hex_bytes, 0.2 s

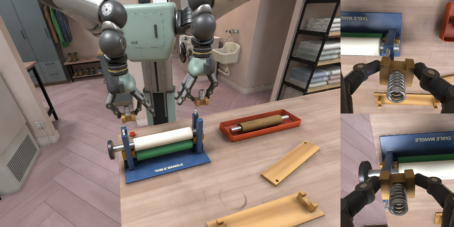R -171 319 548, 0 100 1, 96 -1 28, 40, tips 0 -30 144, 23 86 142, 0 28 146, -23 86 142. L 95 293 600, -1 100 0, 98 1 22, 40, tips 0 30 144, 23 -84 143, 0 -28 146, -23 -84 143. Base. Camera 544, -3 52 86, 100 5 0

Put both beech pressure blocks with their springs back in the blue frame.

6E774D760800800800CD380080080080080080080080080080080080077875D8417FA806762CD2800800800800800800800800800800800800800800800
